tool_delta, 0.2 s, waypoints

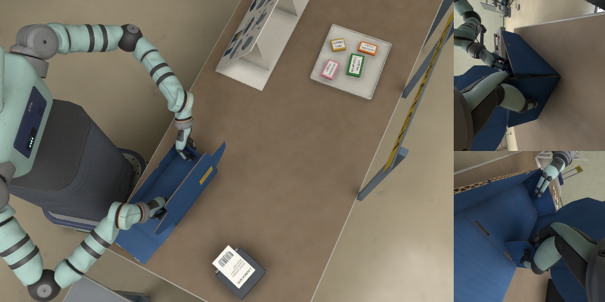R -299 1592 287, 26 94 -24, 67 0 74, 0, tips 15 31 90, 16 43 90, 5 38 53. L -211 1604 495, 49 82 -30, 52 0 86, 3, tips 12 -34 104, 17 -49 104, 4 -50 105. Base. Camera 2422, -6 95 30, 100 6 0

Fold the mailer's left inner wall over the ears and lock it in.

R499500501500500499501t503518488i503486490 L507499520500500500497t504477489i500511495m500508496 B500500500
